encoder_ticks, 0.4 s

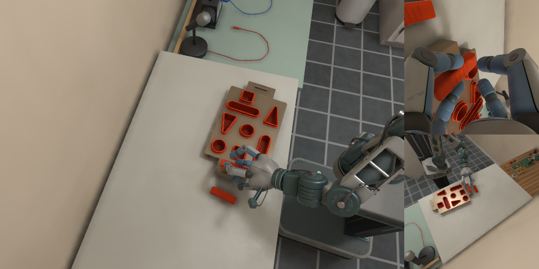R joints -33 -28 4 137 54 12 96, 575 215 106, 79 -22 -58, 20 -80 57, 37, tips 0 -29 157, 24 0 155, 0 26 155, -30 0 157. Torso joints 542. Base. Camera 585 532 961, 12 -41 -91, -95 -32 1
1672,1734,2090,3611,2665,2187,3142,37,0,-29,157,24,0,155,0,26,155,-30,0,157,542,0,0,2048

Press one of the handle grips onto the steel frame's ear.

1677,1731,2085,3626,2655,2169,3158,34,0,-26,156,24,0,155,0,27,155,-25,-1,156,542,0,0,2048
